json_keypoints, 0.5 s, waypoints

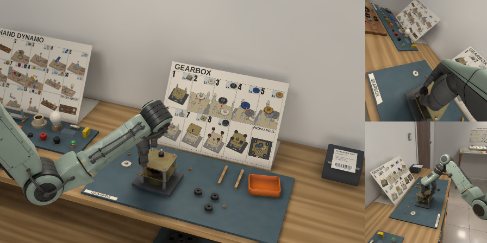R 490 -302 978, 1 1 -100, 91 42 2, 12, tips 18 35 148, 21 78 150, 8 54 76, -13 51 67. Camera -777 -711 1944, 83 19 -53, 25 -97 4
{"arm": {"points": [488.6, -303.5, 1097.7, 475.5, -308.7, 977.5, 504.5, -295.4, 978.0], "thumb": [18.0, 34.8, 147.7], "index": [20.6, 77.9, 150.1], "middle": [8.5, 53.7, 75.9], "ring": [-13.4, 51.4, 67.5]}}

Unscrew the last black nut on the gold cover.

{"arm": {"points": [487.2, -301.3, 1098.3, 472.7, -296.1, 978.0, 506.0, -306.6, 978.6], "thumb": [19.1, 32.8, 147.7], "index": [19.6, 80.6, 150.2], "middle": [8.5, 52.7, 78.9], "ring": [-13.4, 50.4, 70.5]}}
